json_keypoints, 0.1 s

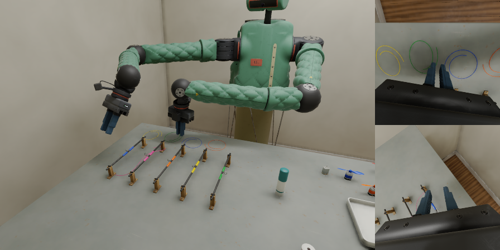R 894 -606 950, 49 -30 -82, -53 -85 0, 30. L 670 -389 839, -3 -8 -100, 37 92 -8, 11. Camera 1505 -153 1304, -87 -21 -44, -22 97 -2
{"right": {"points": [835.3, -569.7, 1047.8, 907.2, -584.6, 949.7, 880.9, -627.1, 949.6]}, "left": {"points": [673.1, -380.2, 958.1, 675.4, -375.0, 837.3, 663.8, -403.8, 839.8]}}

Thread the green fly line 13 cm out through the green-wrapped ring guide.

{"right": {"points": [835.4, -569.6, 1047.9, 907.3, -584.5, 949.7, 881.0, -627.0, 949.6]}, "left": {"points": [681.4, -363.9, 943.2, 677.6, -371.7, 822.5, 665.7, -399.9, 828.7]}}
